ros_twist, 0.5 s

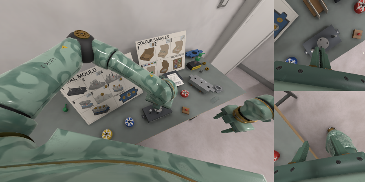R 339 -395 93, -1 0 -100, -96 -28 1, 63. L 369 -48 148, 28 -6 -96, -22 -98 -1, 5. Base. Camera 119 13 612, 55 11 -83, 19 -98 0

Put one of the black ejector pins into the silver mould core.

right_twist: {linear: {x: 0.000, y: 0.000, z: 0.000}, angular: {x: 0.00, y: 0.00, z: 0.00}}
right_gripper: {position: 0.063}
left_twist: {linear: {x: -0.006, y: -0.030, z: -0.072}, angular: {x: 0.00, y: 0.00, z: 0.00}}
left_gripper: {position: 0.000}
cmd_vel: {linear: {x: 0.000, y: 0.000}, angular: {z: 0.000}}
